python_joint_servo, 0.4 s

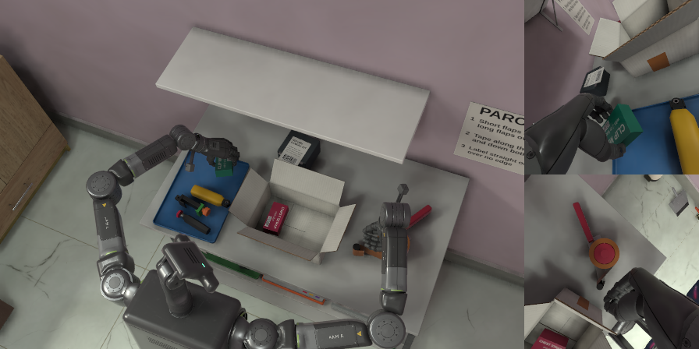R joints 98 68 -66 85 -82 108 -68, 495 -388 199, 4 74 -67, -3 -67 -74, 0, tips 15 41 124, 21 51 126, 4 50 125, -12 51 122, -28 53 110. L joints 105 41 -98 74 114 -53 -42, 633 180 101, 10 4 -99, -41 91 0, 56, tips 15 -11 125, 21 -82 125, 4 -82 125, -12 -80 121, -28 -79 109. Torso joints 180. Base. Camera -232 -532 1856, 42 28 -86, 37 -92 -11
right.servo_j([1.713, 1.183, -1.161, 1.477, -1.434, 1.884, -1.179])
right.gripper.move(0.000)
right.move_thumb(0.015, 0.041, 0.124)
right.move_index(0.021, 0.051, 0.126)
right.move_middle(0.004, 0.050, 0.125)
right.move_ring(-0.012, 0.051, 0.122)
right.move_little(-0.028, 0.053, 0.110)
left.servo_j([1.835, 0.709, -1.718, 1.292, 1.992, -0.927, -0.728])
left.gripper.move(0.056)
left.move_thumb(0.015, -0.011, 0.125)
left.move_index(0.021, -0.082, 0.125)
left.move_middle(0.004, -0.082, 0.125)
left.move_ring(-0.012, -0.080, 0.121)
left.move_little(-0.028, -0.079, 0.109)
torso.move(0.180)
base.move(0.000, 0.000, 0.000)

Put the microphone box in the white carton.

right.servo_j([1.709, 1.183, -1.162, 1.477, -1.435, 1.879, -1.181])
right.move_thumb(0.016, 0.045, 0.123)
right.move_index(0.021, 0.047, 0.125)
right.move_middle(0.004, 0.049, 0.125)
right.move_little(-0.027, 0.053, 0.109)
left.servo_j([1.959, 0.647, -1.636, 1.189, 2.091, -1.163, -0.823])
left.gripper.move(0.041)
left.move_thumb(0.016, -0.027, 0.123)
left.move_index(0.020, -0.069, 0.124)
left.move_middle(0.005, -0.075, 0.124)
left.move_ring(-0.012, -0.077, 0.121)
left.move_little(-0.028, -0.077, 0.109)
torso.move(0.182)
